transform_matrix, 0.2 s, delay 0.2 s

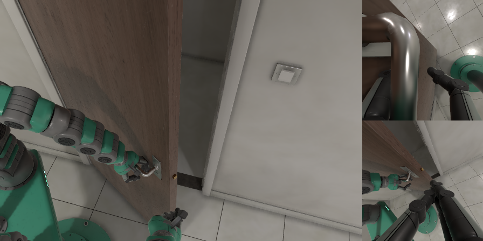R 512 -294 1164, 36 62 -69, 52 -75 -40, 0, tips 0 21 143, 12 24 157, -12 24 157. L 502 -50 942, 36 -12 -92, -89 -32 -31, 17, tips 0 18 145, 12 -17 147, -12 -16 147. Camera 397 -583 2098, 25 50 -83, 91 -42 2
right matrix: 0.772 0.524 0.359 0.512 0.219 -0.751 0.623 -0.294 0.596 -0.402 -0.695 1.164; gripper: 0.000; thumb: 0.000 0.021 0.143; index: 0.012 0.024 0.157; middle: -0.012 0.024 0.157
left matrix: 0.262 -0.895 0.362 0.502 -0.940 -0.322 -0.115 -0.050 0.220 -0.310 -0.925 0.942; gripper: 0.017; thumb: 0.000 0.018 0.145; index: 0.012 -0.017 0.147; middle: -0.012 -0.016 0.147

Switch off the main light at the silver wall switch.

right matrix: 0.773 0.513 0.373 0.527 0.189 -0.748 0.636 -0.289 0.605 -0.421 -0.676 1.167; thumb: 0.000 0.034 0.133; index: 0.012 0.014 0.156; middle: -0.012 0.014 0.156
left matrix: 0.262 -0.894 0.362 0.496 -0.940 -0.322 -0.115 -0.050 0.220 -0.310 -0.925 0.952; gripper: 0.039; thumb: 0.000 0.029 0.145; index: 0.012 -0.028 0.147; middle: -0.012 -0.027 0.147
